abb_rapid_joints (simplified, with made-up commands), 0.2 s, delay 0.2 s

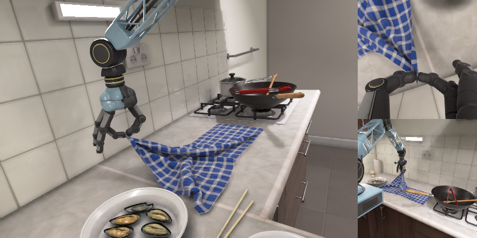R joints -22 55 -7 69 5 54 -46, 872 252 119, 5 -2 -100, 49 87 0, 0, tips 0 -14 158, 30 95 176, 0 9 160, -30 95 176. Torso joints 637. Camera 310 746 390, 53 -79 -31, -84 -52 -12
MoveAbsJ [-22.0,54.8,-7.3,69.1,4.6,54.2,-45.5], v10, fine, tool0;
g_MoveTo 0.2;
Set_thumb [0.0,-14.4,158.2];
Set_index [30.3,94.8,176.4];
Set_middle [0.0,9.0,160.2];
Set_ring [-30.3,94.7,176.0];
Set_torso [636.7];

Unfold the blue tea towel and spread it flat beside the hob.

MoveAbsJ [-21.9,65.1,-4.3,52.5,2.0,59.2,-53.3], v400, fine, tool0;
g_MoveTo 0.0;
Set_thumb [0.0,-6.5,154.1];
Set_index [30.3,95.5,176.0];
Set_middle [0.0,-3.6,153.6];
Set_ring [-30.3,95.2,175.5];
